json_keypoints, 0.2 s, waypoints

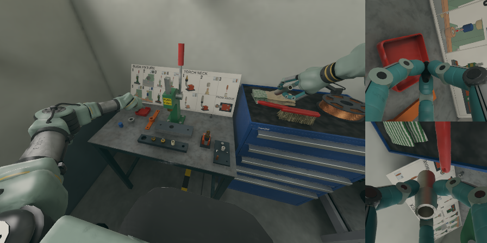R 696 -300 332, 66 24 -71, -62 71 -33, 20, tips 0 -17 145, 15 9 145, -16 10 145. L 728 492 97, 73 29 -62, 58 23 78, 7, tips 0 11 146, 9 -6 147, -10 -6 146. Base. Head 14 42. Camera 108 21 590, 72 18 -67, 24 -97 0
{"right": {"points": [616.2, -328.4, 417.3, 707.8, -313.9, 338.6, 683.3, -285.5, 325.4], "thumb": [0.0, -17.5, 144.9], "index": [14.7, 9.1, 144.8], "middle": [-15.9, 9.9, 145.5]}, "left": {"points": [640.6, 457.7, 171.5, 735.8, 495.2, 107.4, 720.4, 489.1, 86.6], "thumb": [0.0, 11.1, 145.7], "index": [9.3, -5.6, 146.7], "middle": [-10.4, -6.0, 146.0]}, "base": [0.0, 0.0, 0.000], "head": [0.245, 0.735]}

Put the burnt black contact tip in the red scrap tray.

{"right": {"points": [616.1, -328.4, 417.7, 703.1, -308.4, 336.6, 687.9, -290.7, 328.3], "thumb": [-1.0, 0.7, 135.7], "index": [-8.3, -3.8, 128.8], "middle": [9.2, -3.9, 128.5]}, "left": {"points": [640.8, 457.5, 172.1, 734.1, 494.3, 105.4, 722.6, 489.7, 89.7], "thumb": [0.0, 2.3, 141.0], "index": [-4.4, 0.9, 138.7], "middle": [2.4, -0.1, 138.7]}, "base": [0.0, 0.1, 0.000]}
